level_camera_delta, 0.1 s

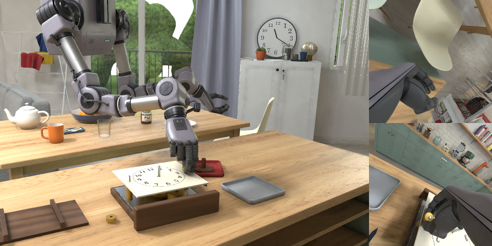R 16 359 980, 1 100 1, 34 0 -94, 17, tips 16 30 124, 22 61 125, 5 62 126, -12 41 58, -27 39 53. L 198 303 1703, 96 -4 27, -4 -100 -1, 17, tips 15 -31 124, 22 -62 125, 5 -63 125, -12 -63 121, -32 -64 109. Base. Camera 1301, 1 23 97, 100 -2 0

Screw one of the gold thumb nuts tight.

R499500500500553501485t501520493i499489496m500486494r500500499l500500499 L500500500500500500499t500500500i500500500m500499500r500500500l500501499 B500500500
